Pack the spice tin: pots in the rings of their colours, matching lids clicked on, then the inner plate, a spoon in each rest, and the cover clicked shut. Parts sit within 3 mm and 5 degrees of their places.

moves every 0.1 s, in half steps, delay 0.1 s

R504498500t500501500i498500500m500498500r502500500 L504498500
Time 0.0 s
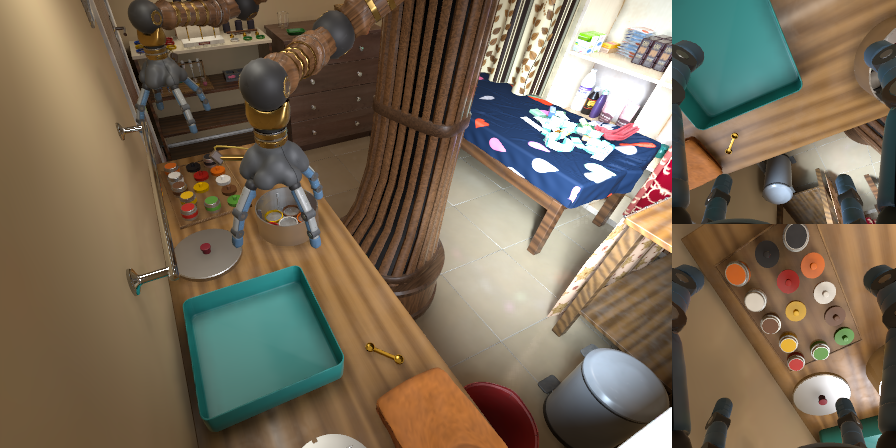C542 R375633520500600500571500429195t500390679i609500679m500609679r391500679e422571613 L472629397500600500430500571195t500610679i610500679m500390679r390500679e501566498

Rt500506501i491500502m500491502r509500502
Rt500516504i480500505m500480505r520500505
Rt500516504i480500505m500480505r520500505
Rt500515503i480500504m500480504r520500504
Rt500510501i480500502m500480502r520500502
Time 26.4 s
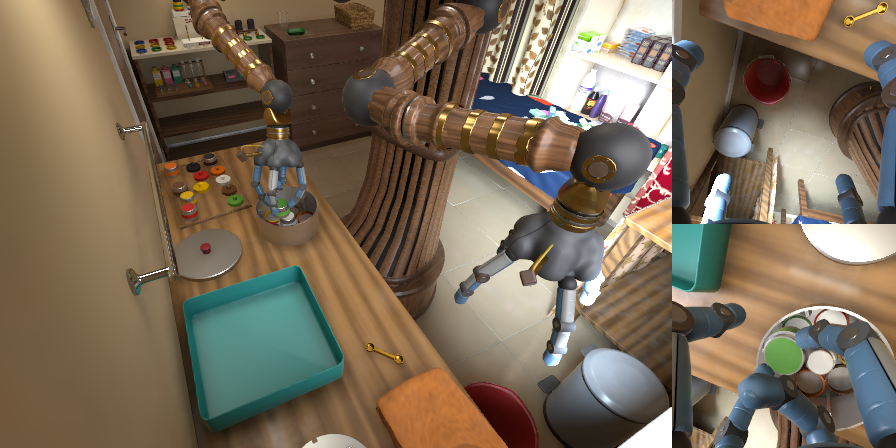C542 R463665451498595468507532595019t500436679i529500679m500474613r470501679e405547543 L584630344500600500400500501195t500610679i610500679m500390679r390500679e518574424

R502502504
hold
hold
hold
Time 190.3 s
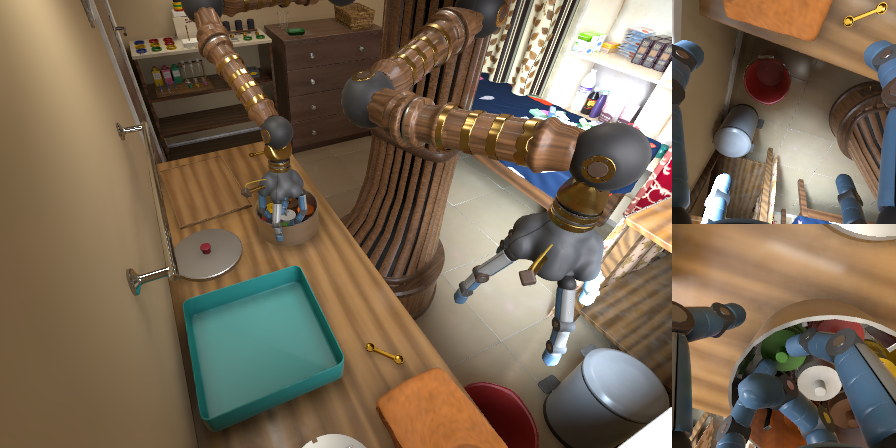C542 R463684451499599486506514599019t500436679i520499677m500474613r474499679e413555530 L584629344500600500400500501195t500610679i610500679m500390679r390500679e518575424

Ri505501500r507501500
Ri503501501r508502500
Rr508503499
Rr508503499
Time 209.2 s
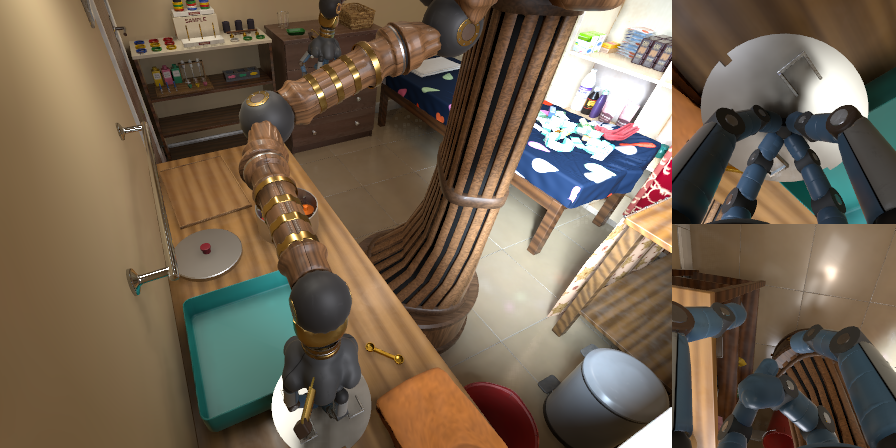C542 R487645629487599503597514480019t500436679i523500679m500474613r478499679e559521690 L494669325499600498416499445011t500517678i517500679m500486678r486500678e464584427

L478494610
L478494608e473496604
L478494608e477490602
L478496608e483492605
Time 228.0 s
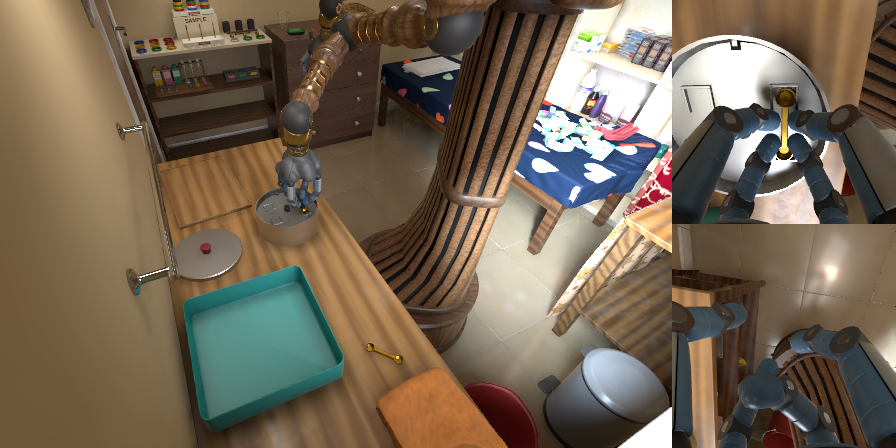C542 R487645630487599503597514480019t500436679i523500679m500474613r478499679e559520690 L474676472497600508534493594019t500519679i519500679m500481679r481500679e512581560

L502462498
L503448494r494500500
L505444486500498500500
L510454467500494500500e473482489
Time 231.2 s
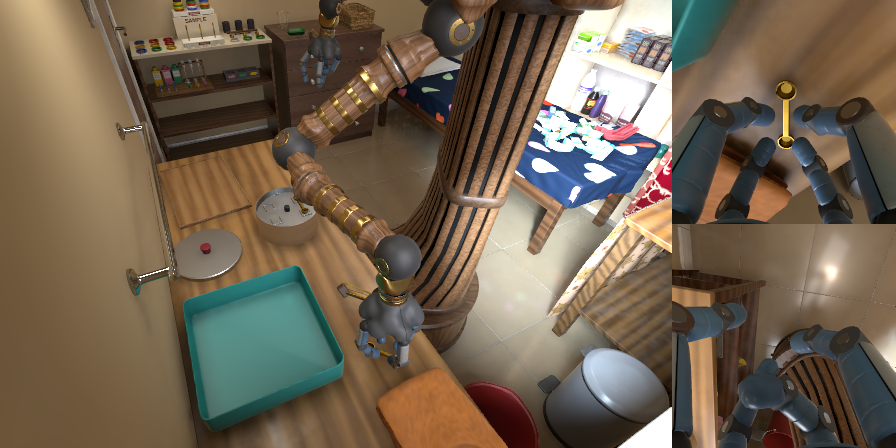C542 R487645629487599503597514480019t500436679i523500679m500474613r478499679e559521690 L531691354503600493467508594034t500527679i527500679m500473679r473500679e476619448

hold
L502502500
L500512502498498500500
L498520504
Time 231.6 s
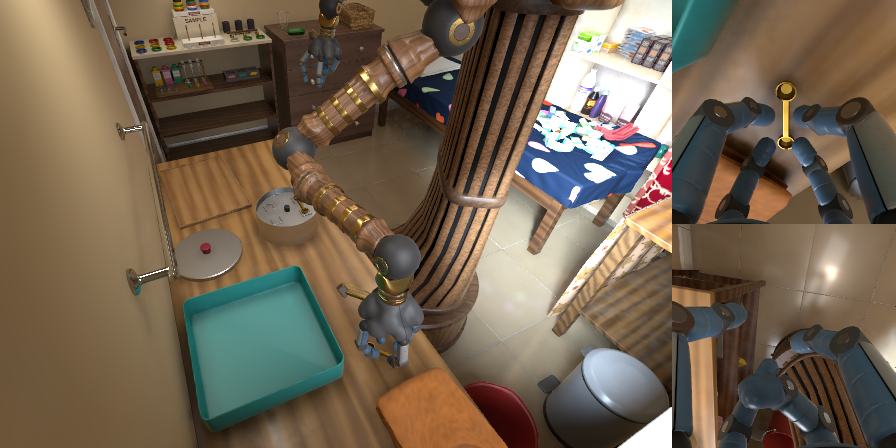C542 R487645629487599503597514480019t500436679i523500679m500474613r478499679e559521690 L531691354503600492467508594034t500527679i527500679m500473679r473500679e476619448

L500522502e499500508
L502518500
L502510500
hold
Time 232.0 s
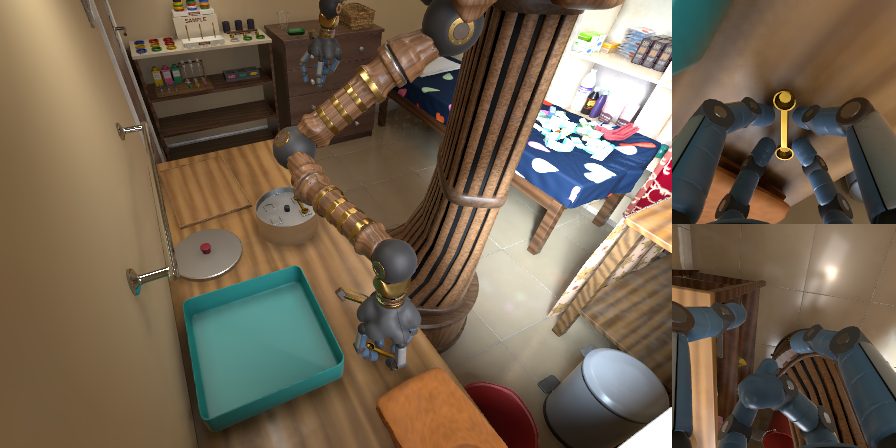C542 R487645630487599503597514480019t500436679i523500679m500474613r478499679e559521690 L530695354503600492466509594033t500525678i527500679m500473679r473500679e476619449

hold
Lt500499501i497500500m500504500r503500500
Lt500497501i494500500m500506500r506500500
Lt500496501
Lt500496500i494500499m500506499r506500499
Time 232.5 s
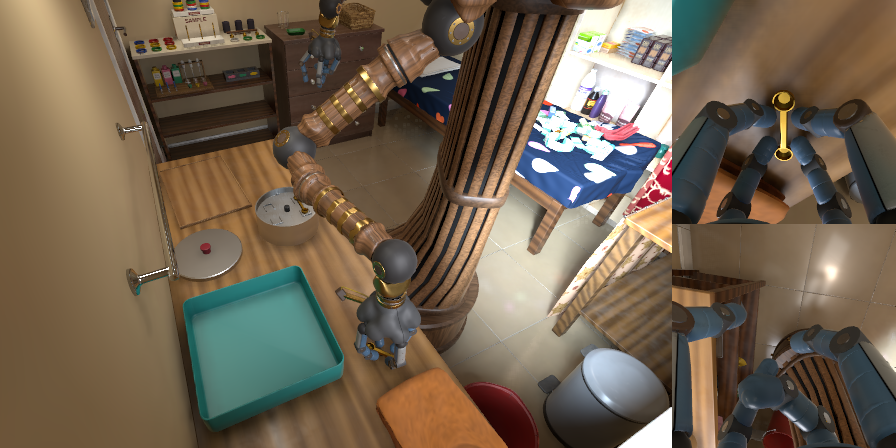C542 R487645630487599503597514480019t500436679i523500679m500474613r478499679e559521690 L530695355503600492466508594027t500523679i523500679m500477680r477500679e476619449

Lt500496500i494500499m500506499r506500499
Lt500496501i495500500m500506500r505500500
Lt500496501i495500500m500505500r505500500
Lt500501501i499500500m500501500r501500500
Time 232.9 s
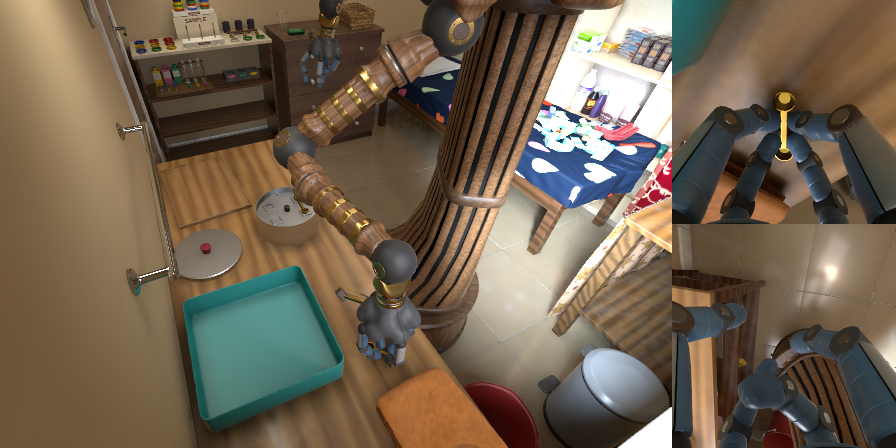C542 R487645630487599503597514480019t500436679i523500679m500474613r478499679e559521690 L530695355503600492466509594015t500517679i518500680m500483680r483500679e476619449

Lt500492495i486500492m500513492r513500492
Lt500484489i474500482m500526482r525500483
Lt500477484i467501475m499533475r532499476
Lt500480486i473503480m498527480r526496481
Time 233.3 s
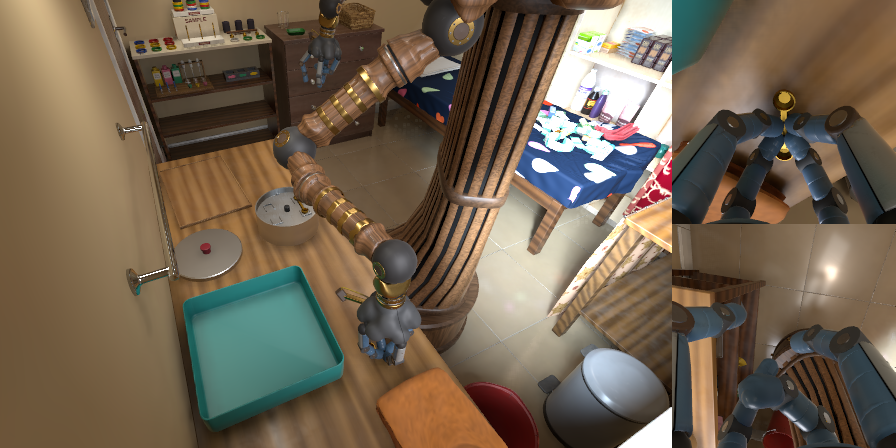C542 R487645629487599503597514480019t500436679i523500679m500474613r478499679e559521690 L530695354503600492466509594005t500513676i512498676m502488676r489503676e476619449

Lt500482488i472502480m499528479r527497480
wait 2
L502490498
L502474498
L502456500i472502479m498528479
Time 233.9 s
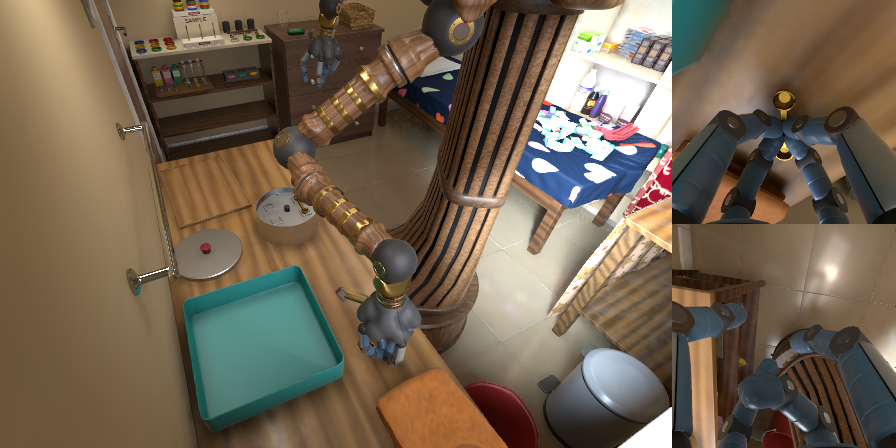C542 R487645630487599503597514480019t500436679i523500679m500474613r478499679e559521690 L530695354503600492466509594004t500512675i512498676m502488676r489503675e476619449

L502444500
L500452500
L502466498
L502484498
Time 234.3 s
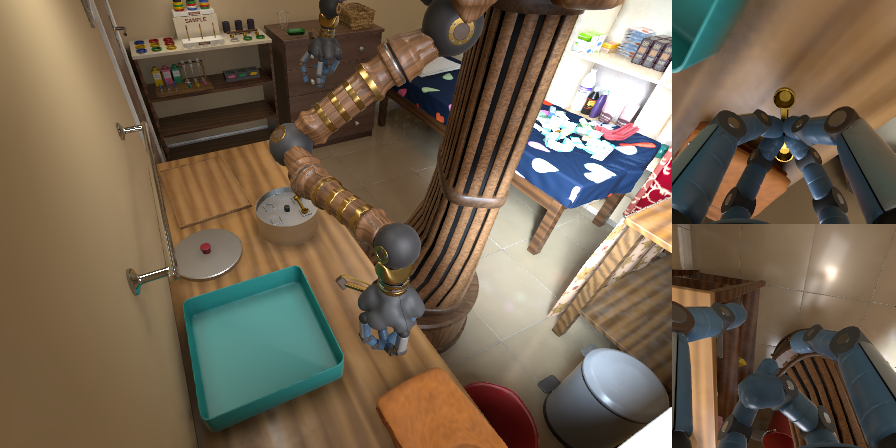C542 R487645630487599503597514480019t500436679i523500679m500474613r478499679e559521690 L530684354503600491466509594004t500512675i511498676m502489676r489503675e474616448

hold
hold
hold
L493488511500502500500
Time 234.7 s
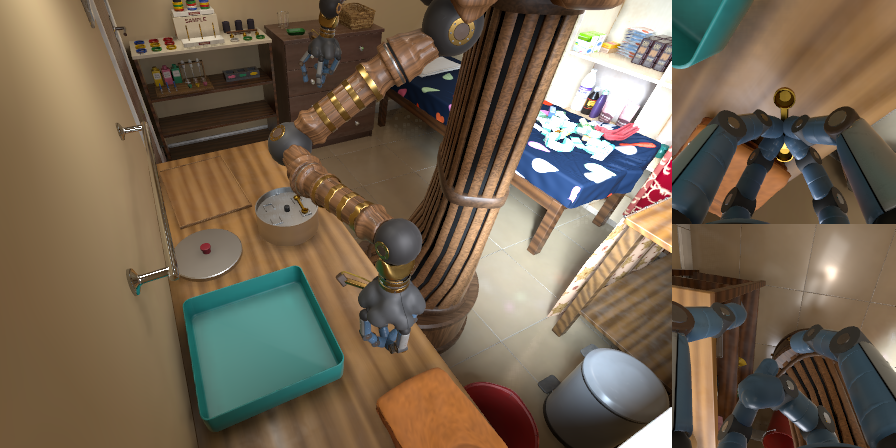C542 R487645629487599503597514480019t500436679i523500679m500474613r478499679e559521690 L530682354503600492466509594004t500512675i511498676m501489676r489503675e474616448

L483478524500504500500e485486531
L467476547500508500500e480484558
L453480567500512500500e481486586
L445482579500514500500e485484605
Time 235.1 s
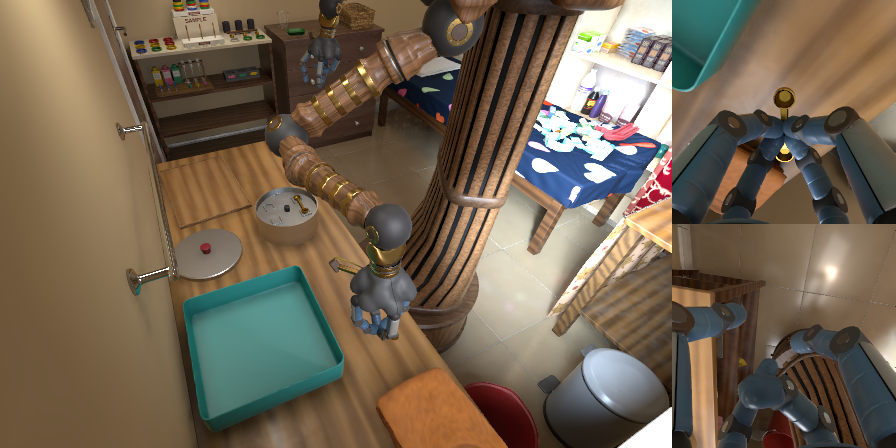C542 R487645629487599503597514480019t500436679i523500679m500474613r478499679e559521690 L523678364503600491472510595003t500512675i511498676m501489676r489503675e470613460

L441484584502516500500e490480612
L439486586502516500500e496478614
L439486586502516500500e502476615
L439488586502516500500e508472613
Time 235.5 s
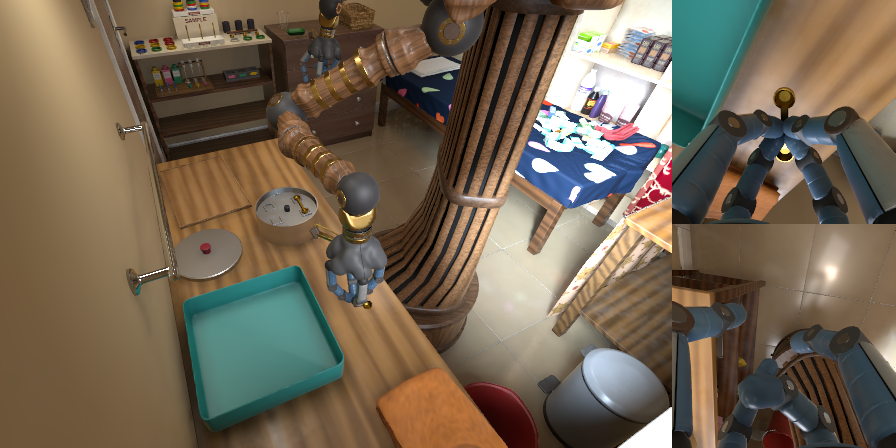C542 R487645630487599503597514480019t500436679i523500679m500474613r478499679e559521690 L510674383502600490484510598003t500512675i511498676m501489676r489503675e470608485

L439488584502516500500e514468612
L439488586502516500500e520464611
L439488586502514500500
L439488584502516500500
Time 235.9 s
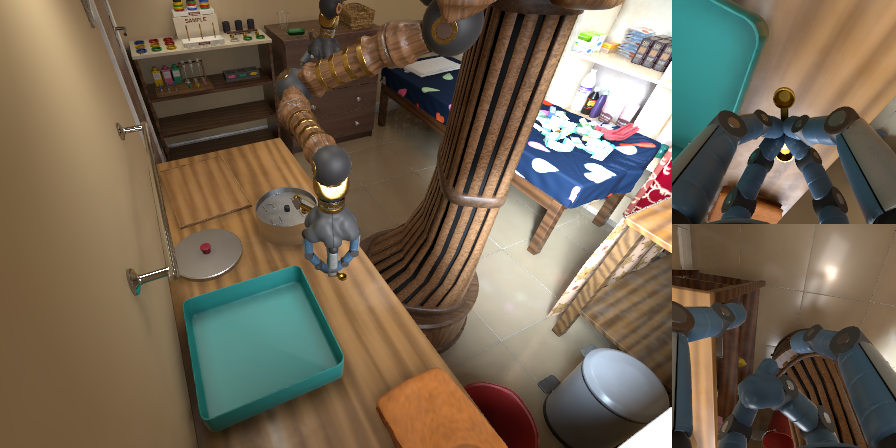C542 R487645630487599503597514480019t500436679i523500679m500474613r478499679e559520690 L496672403500600490495510599003t500512675i511498676m501489676r489503675e475601511

L439488584502516500500
L439490584502516500500
L439490584502516500500
L439488584502516500500
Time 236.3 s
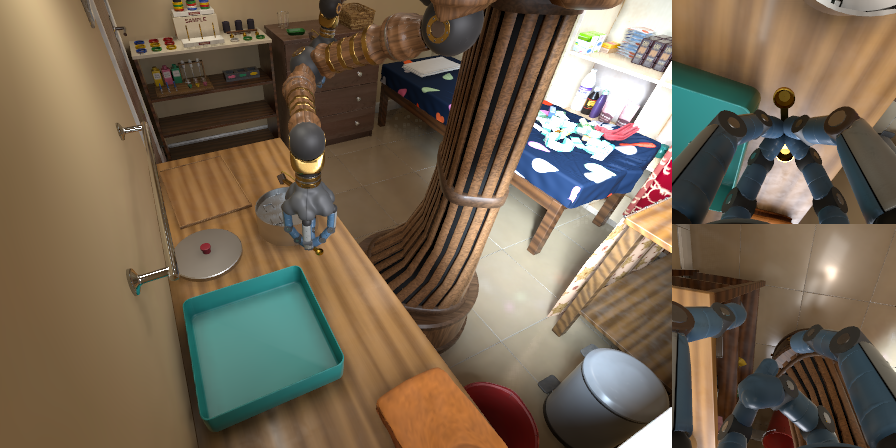C542 R487645630487599503597514480019t500436679i523500679m500474613r478499679e559520690 L482669422499600491508510599003t500512675i511498676m501489676r489503675e485594532

L439488584502516500500
L439490584502516500500e549460572
L439492586502516500500
L439494586502514500500
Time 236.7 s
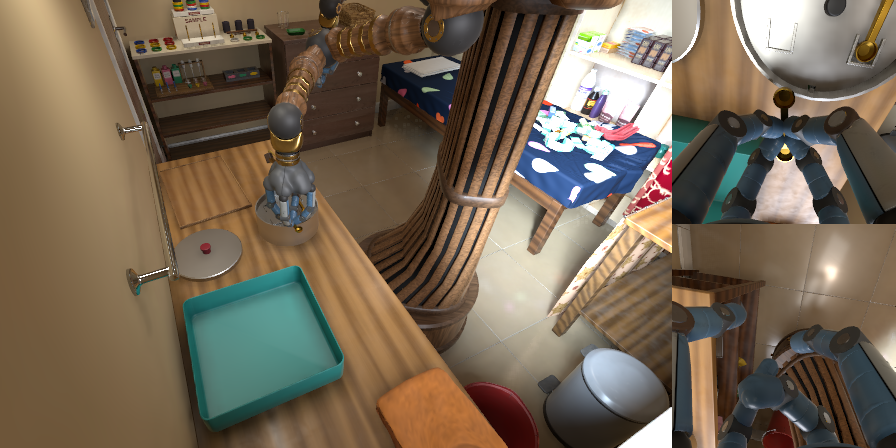C542 R487645630487599503597514480019t500436679i523500679m500474613r478499679e559520690 L468667441498600491520509598003t500512675i511498676m501489676r489503675e496586547

L439496582500514502500
L444502575500514502500
L453508565502512500500
L470518541502508500500
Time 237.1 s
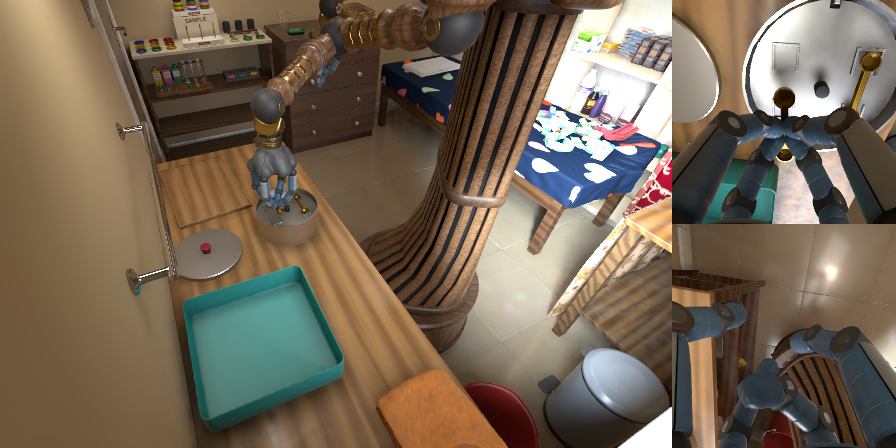C542 R487645630487599503597514480019t500436679i523500679m500474613r478499679e559520690 L456667459498600491529509595003t500512675i511498676m501489676r489504675e505582555

L486522521502506502500
L497516506
hold
hold
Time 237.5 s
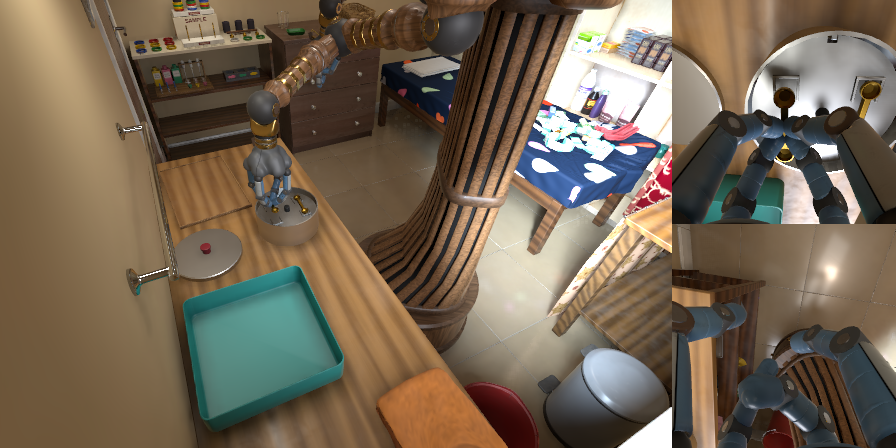C542 R487645630487599503597514480019t500436679i523500679m500474613r478499679e559520690 L453671461497600492532509594003t500512675i511498676m501489676r489504676e507583556

L500498498
L500500498
L502506496504500500500
L503510494508500501500e481494490
L503512492512500501500
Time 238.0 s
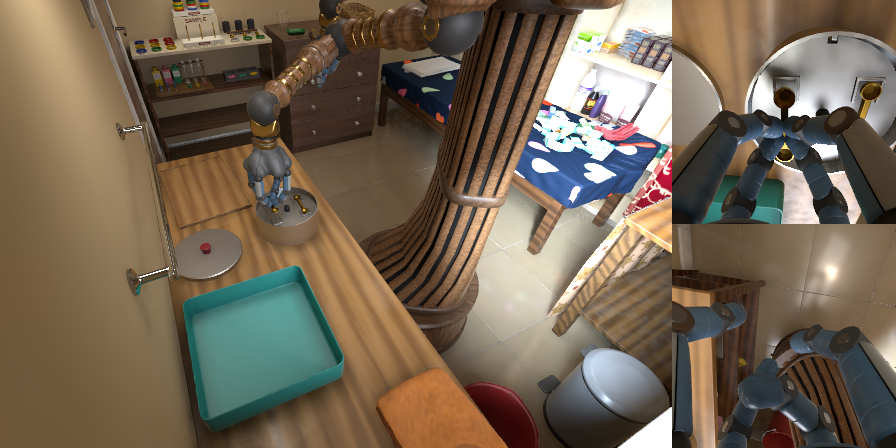C542 R487645630487599503597514480019t500436679i523500679m500474613r478499679e559520690 L453672461496600494532507595003t500512675i511498676m501489676r489504676e505583555

L503514494512502503500
L503518494510502503500
L502520496
L502520498
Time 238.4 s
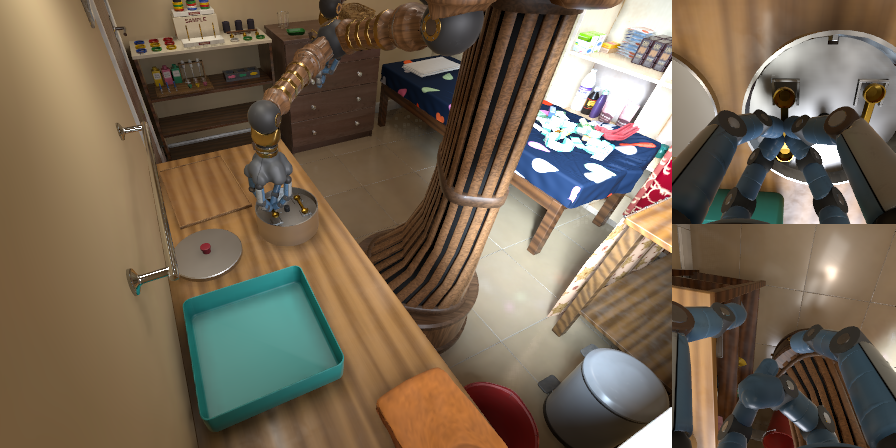C542 R487645630487599503597514480019t500436679i523500679m500474613r478499679e559520690 L453675461495600501533501595003t500512675i511498676m501489676r489504676e501584551

L502518498
hold
hold
hold
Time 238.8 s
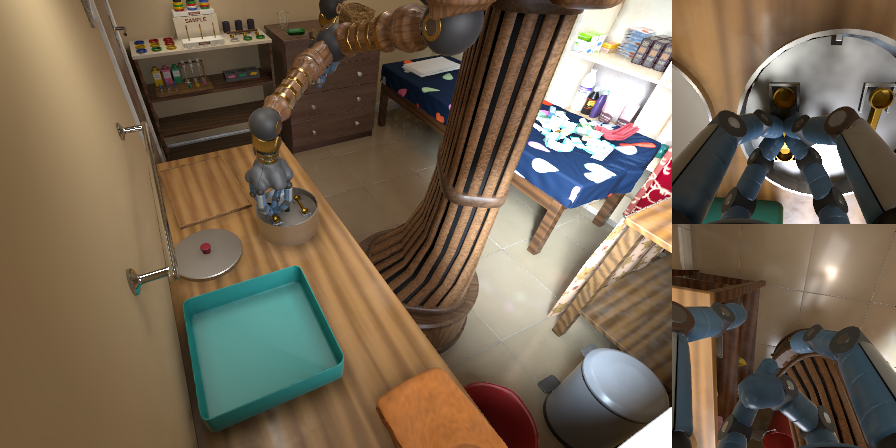C542 R487645630487599503597514480019t500436679i523500679m500474613r478499679e559520690 L454678461495600501533500595003t500512675i511499676m501489676r489504676e501586551

L502500498
Li473501480
Lt500488492i480501486m499520486r520496486
L500500500t500498499i495502497m499505497r505496497
Lt500506503i506502502m499494502r494496502
Lt500506503i507501503m499493503r492496503
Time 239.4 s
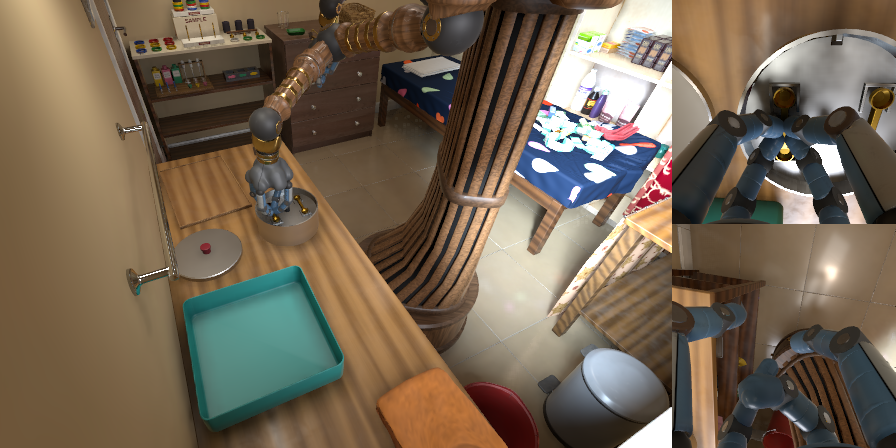C542 R487645630487599503597514480019t500436679i523500679m500474613r478499679e559520690 L453679461495600501533500595004t500512675i512499676m501488676r489503676e501586551

Lr492497504
L502498498t500503502
L502492498t500501501r499500501
L502486498
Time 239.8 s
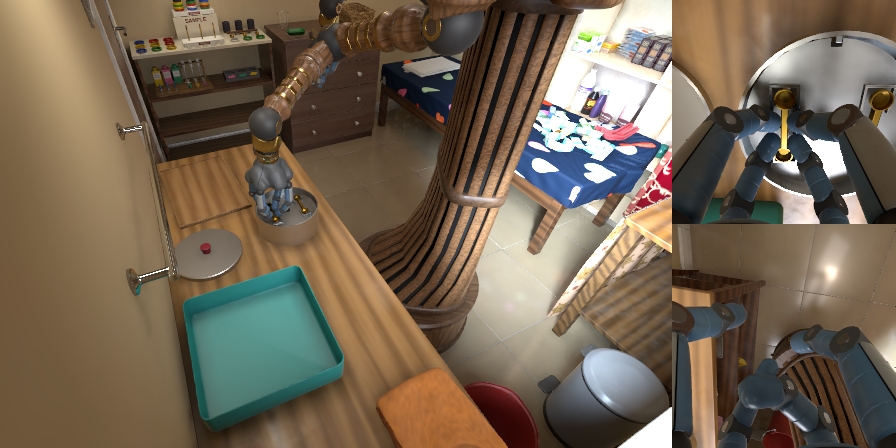C542 R487645630487599503597514480019t500436679i523500679m500474613r478499679e559520690 L453678461495600501533500595016t500518678i518500679m500482679r480499679e501585551

L500488498
hold
hold
L502500498
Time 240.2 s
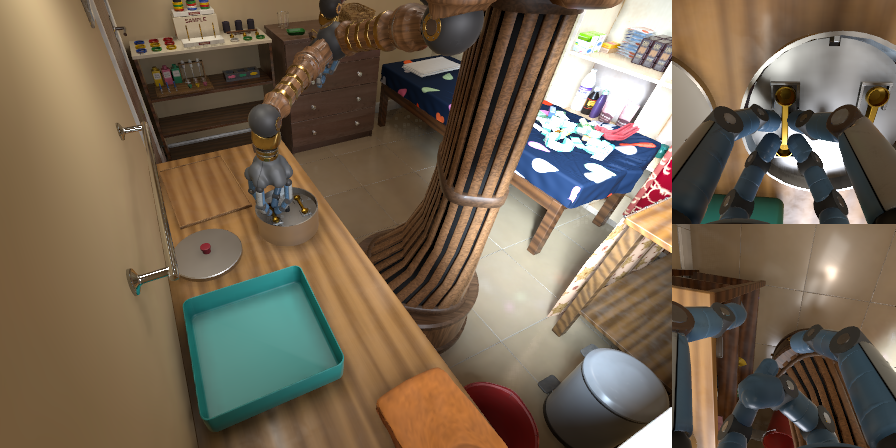C542 R487645630487599503597514480019t500436679i523500679m500474613r478499679e559520690 L453676461495600501533500595017t500519679i518500679m500482679r481500679e501584551

L502498498t500502499i503500500m500497500r498500499
L502482498t500508499i509500500m500491500r493500499
L502466498t500513500i513500500m500487500r488500500
L500452496500498500500
L495444491500496500500e486462503
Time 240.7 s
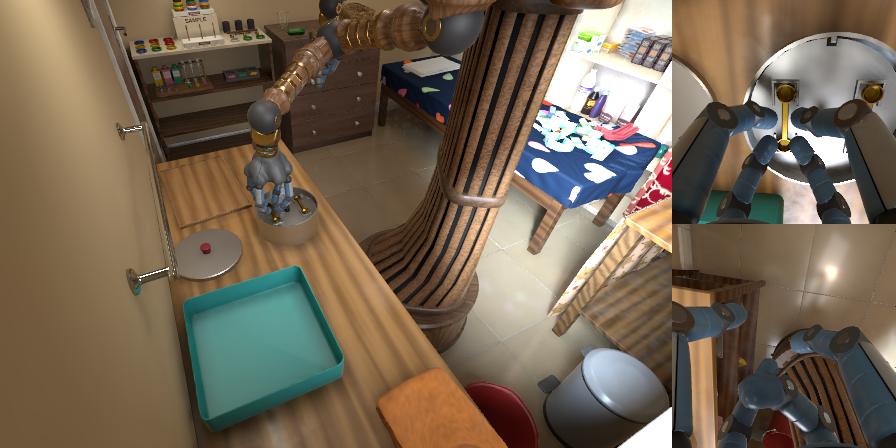C542 R487645630487599503597514480019t500436679i523500679m500474613r478499679e559520690 L453671461495600501533500595036t500529679i527500678m500473678r473500679e501581552

L483454486500492500500e475464491
L468470479500484500500e470478483
L453486469502476500500
L442498462502472502500
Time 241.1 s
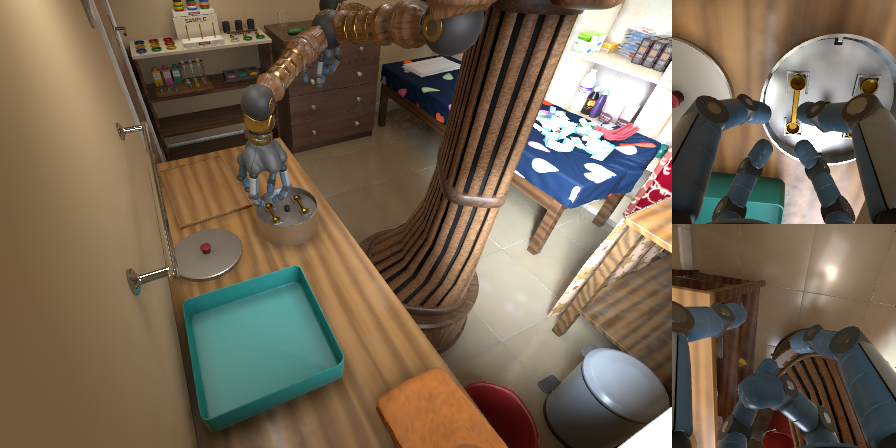C542 R487645630487599503597514480019t500436679i523500679m500474613r478499679e559520690 L448663458495600501523500597044t500532679i531500679m500469679r469500679e493575548

L436508457500468502500
L434514455500466502500
L432518455500466502500
L432520455500466502500e455500449
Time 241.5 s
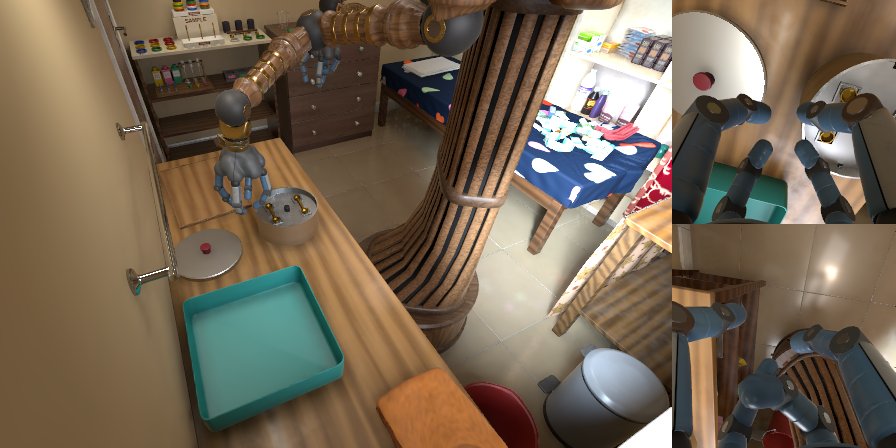C542 R487645630487599503597514480019t500436679i523500679m500474613r478499679e559520690 L433665449494600500499500600044t500532679i531500679m500468679r469500679e482575538

L434524455500466504500e457500447
L434528457500466504500e462508446
L432534457500466504500e465512446
L436542459500468504500
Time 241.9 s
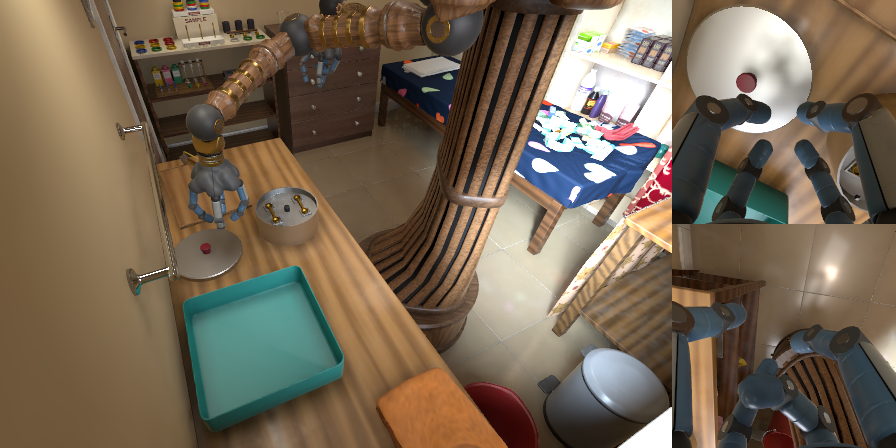C542 R487645630487599503597514480019t500436679i523500679m500474613r478499679e559520690 L418671439494600498473500596044t500532679i531500679m500468679r469500679e473576525

L451552467500476504500
L466554476498484504500
L485548488498490504500
L496536496
